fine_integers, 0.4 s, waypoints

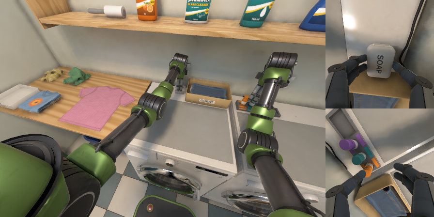R 748 -340 139, 0 0 -100, -90 43 0, 62, tips 0 -40 145, 12 39 146, -12 39 146. L 843 91 52, -2 -7 -100, 100 4 -2, 53, tips 0 35 145, 12 -35 147, -12 -35 147. Base. Camera 113 21 583, 66 19 -73, 27 -96 0
74776,-34013,13903,16737,-26534,-22,6187,0,-3996,14507,1151,3907,14645,-1152,3896,14624,84337,9073,5159,21495,22473,-988,5297,0,3529,14457,1151,-3476,14653,-1152,-3480,14657,0,0,0

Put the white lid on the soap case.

74773,-33994,13911,16734,-26529,-7,6251,0,-3964,14509,1151,3916,14649,-1151,3912,14629,84459,8967,4956,21604,22391,-997,3836,0,2352,14270,1152,-2513,14522,-1151,-2512,14523,1,-11,4
